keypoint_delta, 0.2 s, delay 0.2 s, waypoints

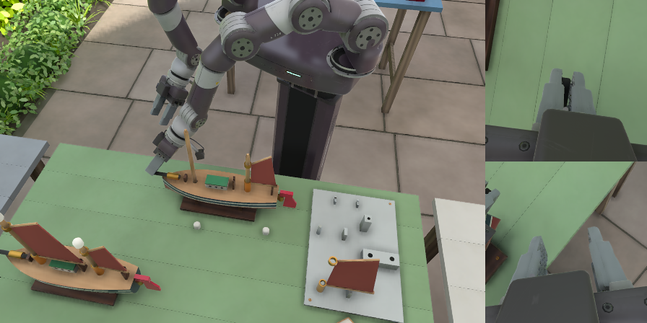R -265 856 850, -48 79 -38, -61 1 79, 47. L -277 918 688, -62 72 -31, 16 50 85, 11. Base. Camera 1028, 0 79 61, 100 0 0

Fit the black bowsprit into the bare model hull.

R501500500500500499499499499 L511500498500495491504505509 B500500500
